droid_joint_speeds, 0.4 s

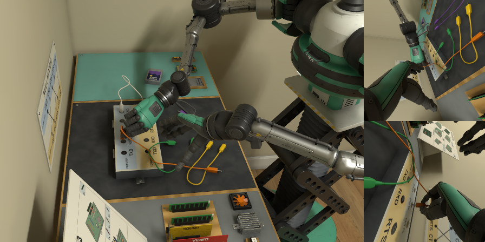R joints 79 40 -100 94 0 -37 34, 641 -99 894, 73 -29 -62, 48 86 16, 0, tips 13 37 123, 16 58 125, 7 45 63, -10 43 56, -22 42 51. L joints 71 53 -68 103 87 -43 -69, 567 100 982, 64 -8 -76, 12 99 0, 96, tips 15 12 123, 21 -106 124, 4 -106 125, -13 -107 122, -28 -104 102. Torso joints 275. Base. Camera 842 733 1629, -33 -71 -63, -93 37 7

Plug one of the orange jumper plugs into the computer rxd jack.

[0.06, 0.03, 0.00, 0.06, 0.09, -0.02, -0.06, 1.00, -0.003, -0.012, 0.010, -0.004, 0.011, 0.010, 0.000, 0.000, 0.000, 0.000, 0.000, 0.000, 0.000, 0.000, 0.000, 0.00, 0.01, 0.00, 0.01, 0.00, 0.00, 0.00, 0.00, 0.000, 0.000, 0.000, 0.000, 0.000, 0.000, 0.000, 0.000, 0.000, 0.000, 0.000, 0.000, 0.000, 0.000, 0.000, 0.000, 0.000, 0.000, 0.000]
